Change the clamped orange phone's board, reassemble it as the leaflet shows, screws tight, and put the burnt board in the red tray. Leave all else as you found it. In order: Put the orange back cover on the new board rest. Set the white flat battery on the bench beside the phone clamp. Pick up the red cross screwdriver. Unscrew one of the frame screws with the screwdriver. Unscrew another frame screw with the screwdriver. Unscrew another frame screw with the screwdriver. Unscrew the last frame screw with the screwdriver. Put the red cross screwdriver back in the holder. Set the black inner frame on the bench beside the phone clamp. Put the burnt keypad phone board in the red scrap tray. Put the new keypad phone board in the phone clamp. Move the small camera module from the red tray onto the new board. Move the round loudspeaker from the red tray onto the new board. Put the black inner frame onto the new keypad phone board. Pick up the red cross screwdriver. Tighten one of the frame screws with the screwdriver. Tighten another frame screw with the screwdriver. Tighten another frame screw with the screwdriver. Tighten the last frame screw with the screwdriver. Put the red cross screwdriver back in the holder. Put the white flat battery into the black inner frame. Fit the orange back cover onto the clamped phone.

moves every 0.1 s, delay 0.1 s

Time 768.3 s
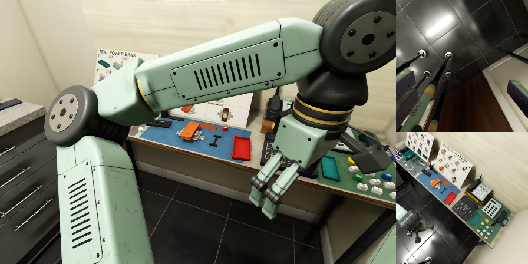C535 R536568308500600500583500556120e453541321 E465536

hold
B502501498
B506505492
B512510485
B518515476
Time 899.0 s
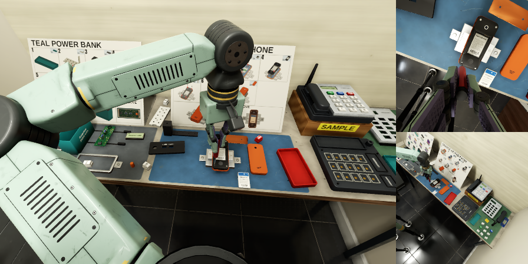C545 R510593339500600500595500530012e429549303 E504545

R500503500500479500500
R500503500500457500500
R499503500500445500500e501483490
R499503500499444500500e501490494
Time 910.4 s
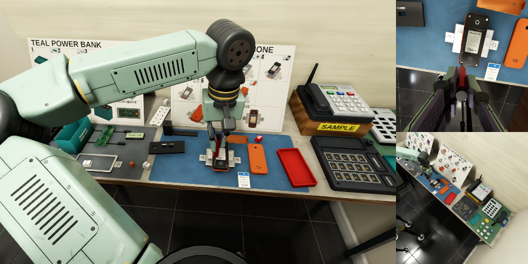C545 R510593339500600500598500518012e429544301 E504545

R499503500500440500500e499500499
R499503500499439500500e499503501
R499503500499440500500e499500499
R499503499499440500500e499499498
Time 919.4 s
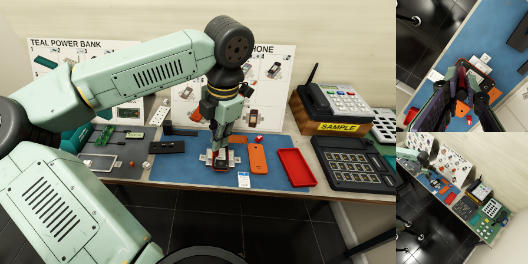C545 R510592339500600500458500591012e429550303 E504545

R500500501500558500500e500505503
R500500500500559500500e500502501
R501500500500560500500e501496499
R501500500500559500500e501500501
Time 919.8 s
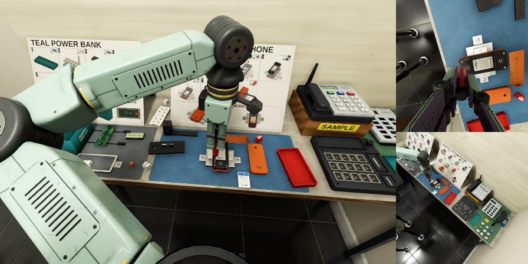C545 R510592339500600500542500591012e429551304 E504545

R501500500500561500500e501500501
R501500500500560500500e500499500
R500500500500559500500e500499500
R500500500500560500500e500499500
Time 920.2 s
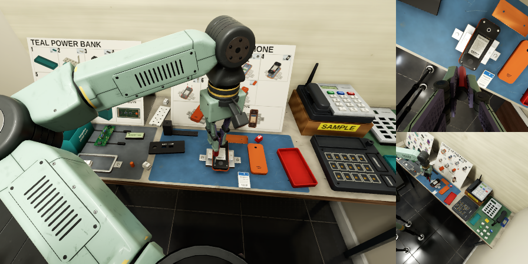C545 R510592339500600500596500529012e429550304 E504545

R500500500500556500500e500504502
R501501499500535500500
R501502500
R500504500500502500500
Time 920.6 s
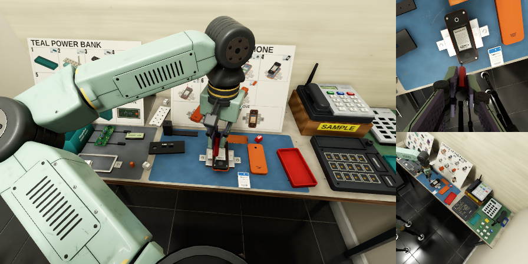C545 R510592339500600500591500458012e429552305 E504545

R500505500
hold
hold
R500504500500476500500e500488493
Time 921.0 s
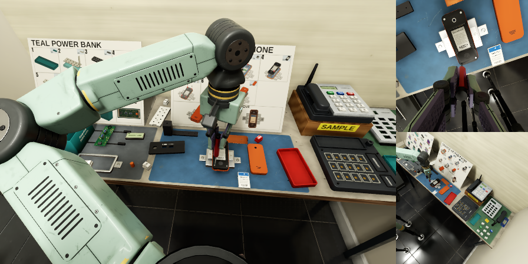C545 R510593339500600500590500456012e429553305 E504545

R499504500500453500500e501476487
R499504500500442500500e501472484
R499504500499439500500e501485491
R499504500499440500500e501492495
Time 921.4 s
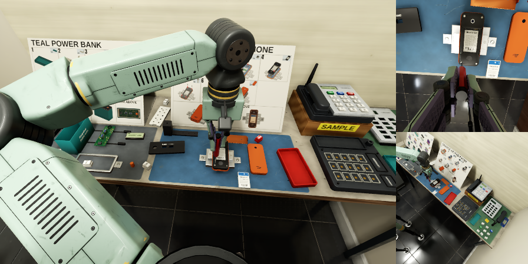C545 R510593339500600501600500507012e429545301 E504545

R499504500499440500500e500498499
R499504499499439500500e499503501
R499504499499440500500e500499499
R499504499499439500500e499500499
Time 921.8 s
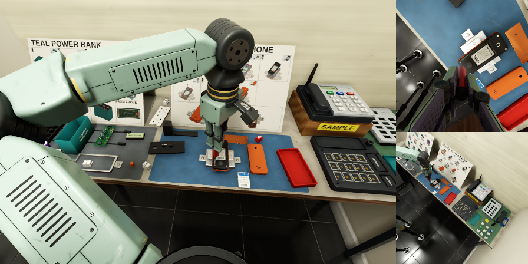C545 R510593339500600501560500580012e429543300 E504545

R499504499499439500500e499503501
R500504499499440500500e499503501
R500504499499439500500e499503501
R500504498499439500500e499500499
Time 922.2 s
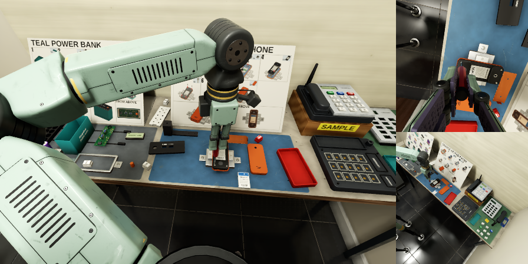C545 R510593339500600501479499598012e429543299 E504545

R500504498499440499500e499499498
R500504499499440499500e499503500
R501504499499439499500e499506503
R501504499499440500500e500501501
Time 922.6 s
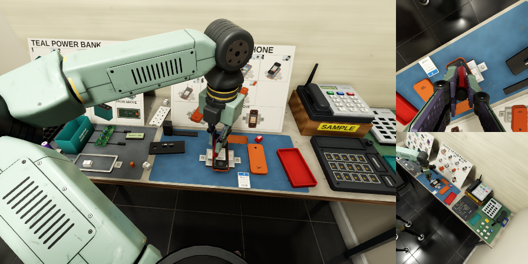C545 R510593339500600501412500548012e429542299 E504545

R501504499499439499500e500501500
R501504499500440499500e499503500
R501504500500439499500e500502501
R501504500499440499500e500503502
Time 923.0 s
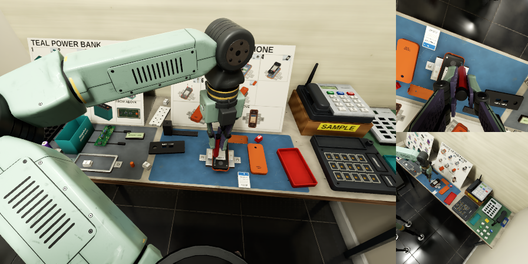C545 R510593339500600501406500465012e429542299 E504545

R501504500499442499500e501497499
R501502500500463500500
R501500500
R500498500
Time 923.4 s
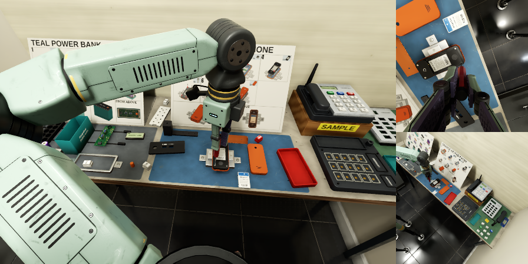C545 R510593339500600500454500411012e430540299 E504545

R500498500500503499500
R500498500500523499500
R499499500500545500500
R499500500500557500500e498523512
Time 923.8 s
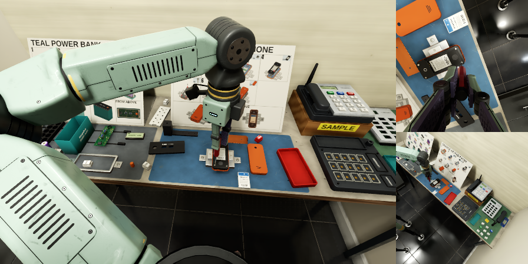C545 R510592338500600500445501417012e429542299 E504545

R499501500500558501500
R500500500500560501500e500513508
R500500500500559500500e500505503
R499500500500559500500e500501500
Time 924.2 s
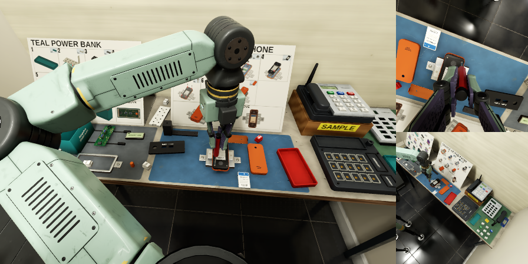C545 R510592338500600500401500485012e429550303 E504545

R499500500500560500500e500499499
R500500501500560500500e499501500
R500500501500560500500e500499500
R500500501500559500500e500500500
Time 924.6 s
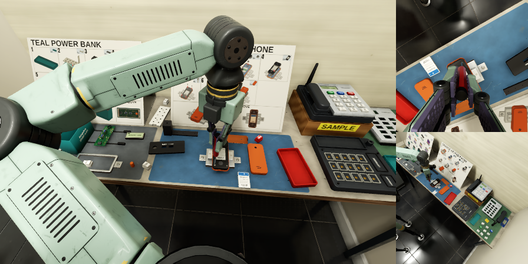C545 R510592339500600500424500565012e428551304 E504545

R500500500500559500500e500502501
R500500500500559500500e500498499
R500500501500559500500e501499501
R501500501500559500500e501499501
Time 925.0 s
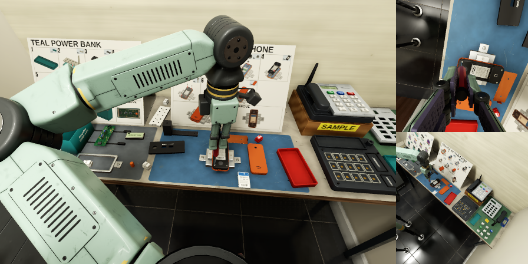C545 R510592339500600500511500599012e429550304 E504545

R501500501500559500500e500497499
R501500500500559500500e500501501
R500500500500559500500e500501501
R501500500500559500500e500501501
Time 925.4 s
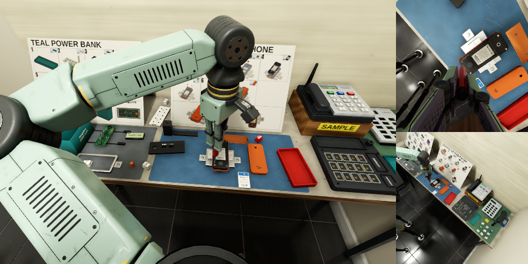C545 R510592339500600500576500565012e429550304 E504545

R501500500500560500500e501500501
R501500499500560500500e500498499
R500500500500556500500e500503502
R500501500500535500500
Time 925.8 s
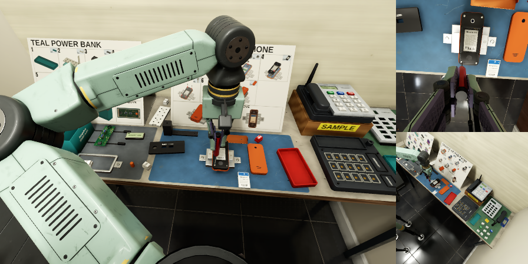C545 R510592339500600500597500476012e429551304 E504545

R500502500500513500500
R500504500
R500505500
R500504500500500500500
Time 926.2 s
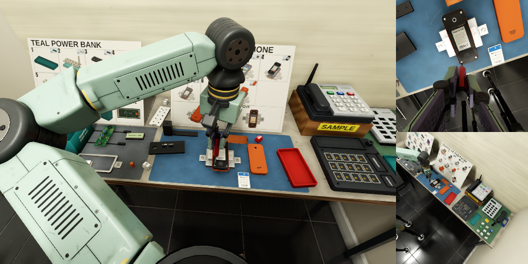C545 R510593339500600500590500456012e429553305 E504545

hold
hold
R500503500500478500500
R500503500500456500500
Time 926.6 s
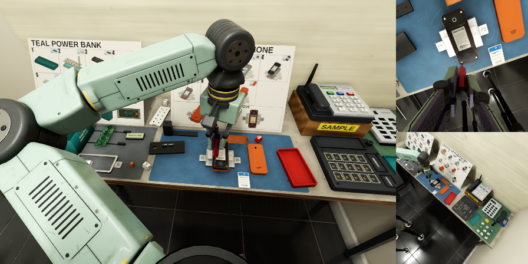C545 R510593339500600500590500456012e429553305 E504545

R500503500500446500500e501474485
R500503500500446500500e501477487
R499503500500444500500e500489493
R499503500500444500500e500499499
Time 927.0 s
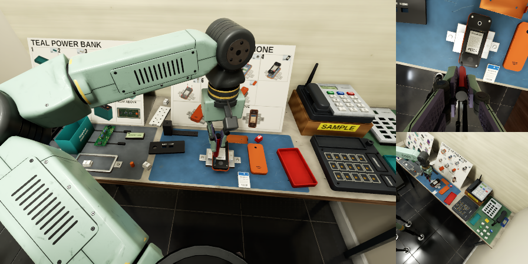C545 R510593339500600500598500522012e429544301 E504545

R499503500500445500500e499500498
R499503500500445500500e499503500
R499503500500445500500
R499503500499444500500e499499499
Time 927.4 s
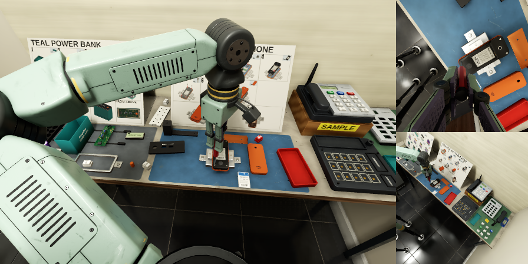C545 R510593339500600500553500585012e429543300 E504545

R499503499499445500500e499500499
R500503499500445500500e499502500
R500503499500445500500e499506502
R500503499499444500500e499504502
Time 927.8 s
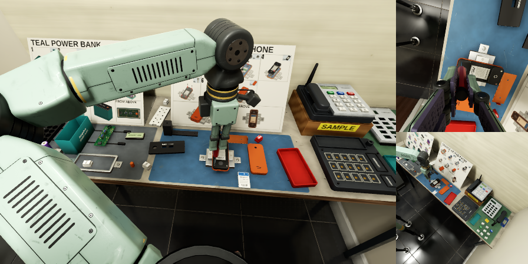C545 R510593339500600500478500597012e429542299 E504545

R500503499499445499500e499502500
R500503499500445500500e499503501
R500503499500444500500e500500500
R500503499499444500500e500501501
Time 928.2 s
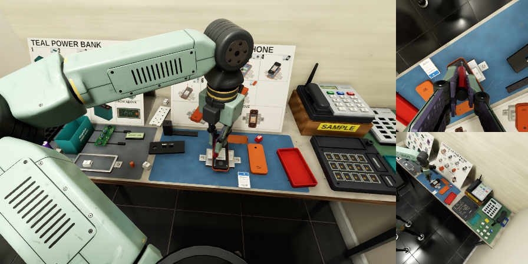C545 R510593339500600501410500544012e429543299 E504545

R500503499499445499500e501500500
R501503499499448499500e500504502
R501503500499467500500
hold
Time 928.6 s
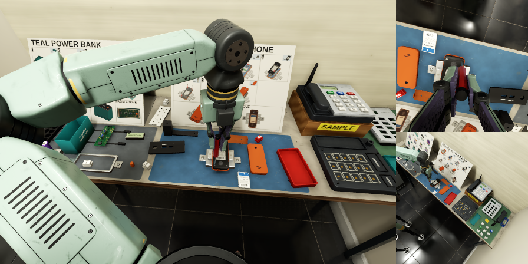C545 R510593339500600501404500472012e429543299 E504545

hold
R500503499
hold
R500500499
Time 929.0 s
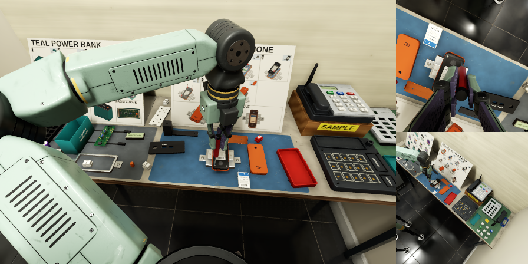C545 R510593339500600500405500468012e429542299 E504545

R500498500
R500495500
R500493500
R500494500500501500500
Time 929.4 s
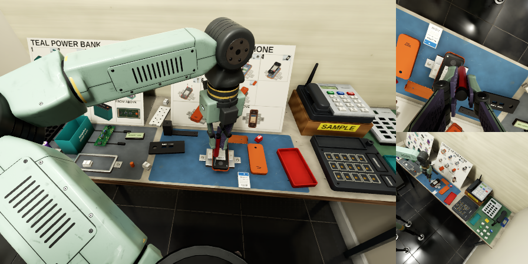C545 R510592338500600500405500468012e429542299 E504545

R498495502500505500500e499505502
R492494508500517500500
R487492515500530500500
R481493520500542500500e495519506
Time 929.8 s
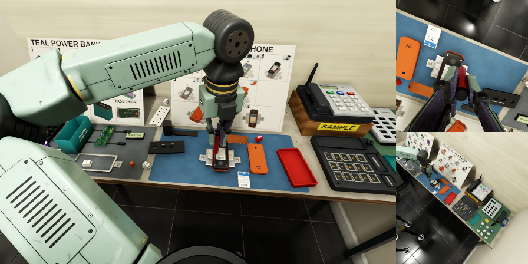C545 R508589341500600500401500484012e428546301 E504545

R478494524500548500500e496511502
R477495525501551500500e497502497
R477495524501552501500e499497496
R477495524501553501500e500495496
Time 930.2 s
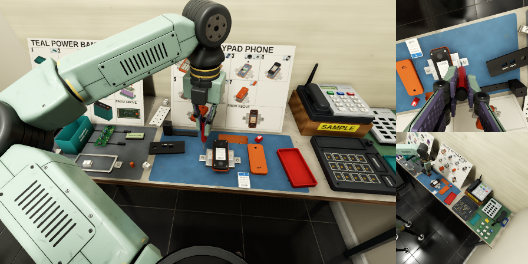C545 R499587350501600500414501550012e427549300 E504545

R477495525500554500500e500495497
R478496525500553500500e500499500
R477498525501553500500e500506504
R477501526501553500500e501503503
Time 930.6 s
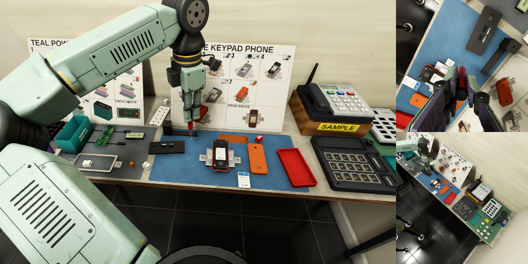C545 R491585360501600499463501593012e427548300 E504545

R477502525501553500500e502498502
R477502525501553501500e503497502
R477502524501553501500e503502506
R477503525500553500500e504499505
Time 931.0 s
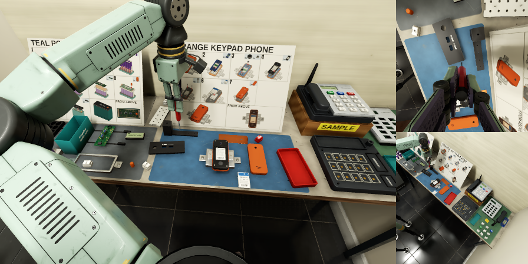C545 R480585372500600499547500589012e428549302 E504545

R478503524500551500500e504501506
R482503520501543500500
R486505515501533501500
R493505509501519501500
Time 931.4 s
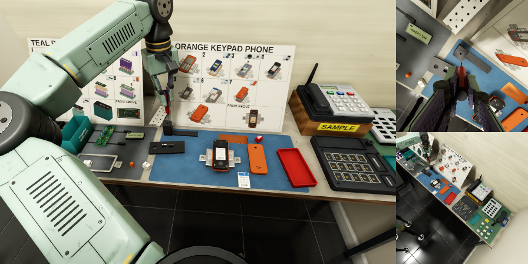C545 R472586380500600499589500546012e430550305 E504545

R498504504
R500502501500502500500
hold
hold
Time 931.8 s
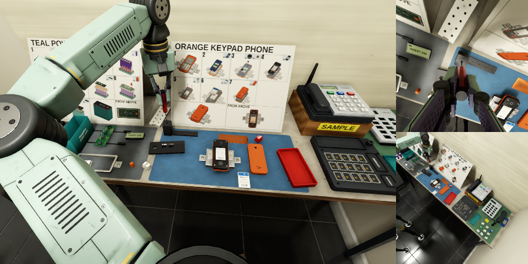C545 R470588383500600500596500530012e430552306 E504545

hold
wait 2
Re500495497
R500501500
R500503500e500492496
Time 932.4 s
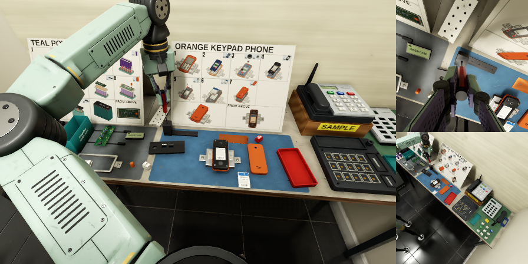C545 R470588383500600500595501530012e430550305 E504545

R500504500e500493496
R500504500
R500504500
R500504500
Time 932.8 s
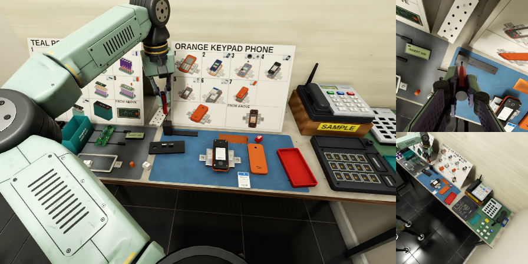C545 R470590383500600500595501530012e430549305 E504545

R500504500
hold
R500501500
hold
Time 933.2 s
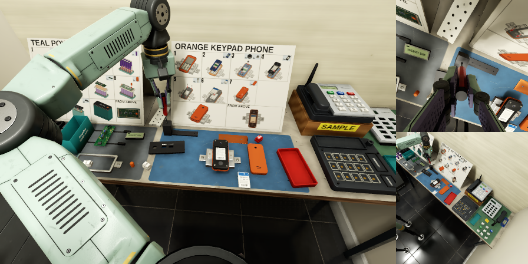C545 R470591382500600499595500530012e430550305 E504545

hold
R500503500
R500506500
R500511500
R500514500
R500516500
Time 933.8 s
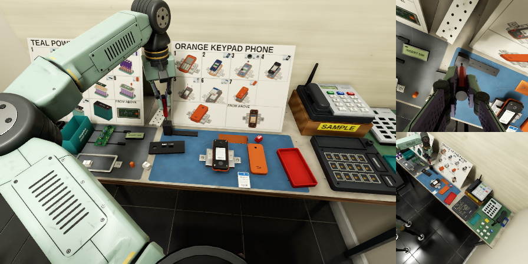C545 R470594383500600500595500530012e429551304 E504545

R500515500
R500511500
R500507500
R500504500
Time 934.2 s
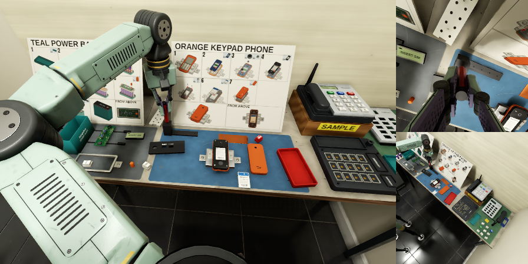C545 R470599383500600499595500530012e428554304 E504545

R500502500
hold
hold
R499500500500500500521
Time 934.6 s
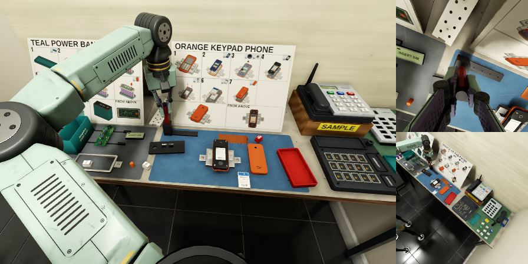C545 R470601383500600500595500530012e428554304 E504545

hold
R500500500
hold
hold
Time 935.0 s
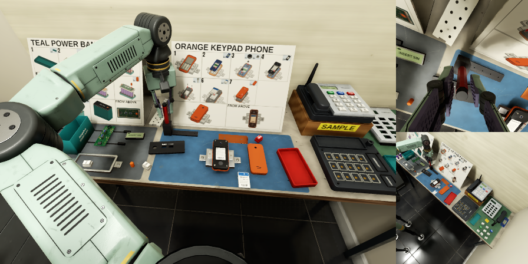C545 R470601383500600500595500530029e428554304 E504545

hold
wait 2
R500496500
R500490500
R500481499
